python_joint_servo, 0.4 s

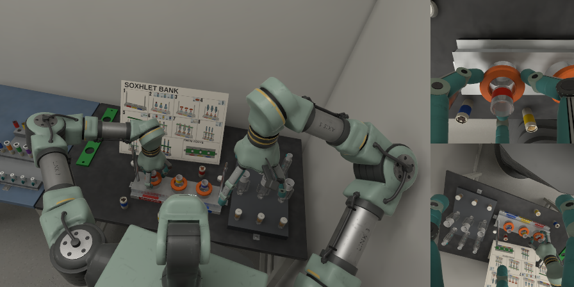R joints 117 18 -64 111 -107 142 141, 310 -51 431, 0 0 -100, 0 100 0, 142, tips 0 -82 147, 71 41 147, -71 41 147. L joints 92 53 -106 110 -121 91 -20, 457 281 79, 0 0 -100, 64 -77 0, 55, tips 0 35 146, 31 -18 146, -31 -18 146. Torso joints 342. Base. Camera -122 -49 1008, 66 14 -74, 31 -95 10
right.servo_j([2.036, 0.315, -1.109, 1.937, -1.864, 2.470, 2.458])
right.gripper.move(0.142)
right.move_thumb(0.000, -0.082, 0.147)
right.move_index(0.071, 0.041, 0.147)
right.move_middle(-0.071, 0.041, 0.147)
left.servo_j([1.605, 0.925, -1.848, 1.924, -2.111, 1.586, -0.346])
left.gripper.move(0.055)
left.move_thumb(0.000, 0.035, 0.146)
left.move_index(0.031, -0.018, 0.146)
left.move_middle(-0.031, -0.018, 0.146)
torso.move(0.342)
base.move(0.000, 0.000, 0.000)

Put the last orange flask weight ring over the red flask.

left.servo_j([1.624, 0.926, -1.845, 1.927, -2.101, 1.602, -0.356])
left.gripper.move(0.059)
left.move_thumb(0.000, 0.038, 0.146)
left.move_index(0.033, -0.019, 0.146)
left.move_middle(-0.033, -0.019, 0.146)
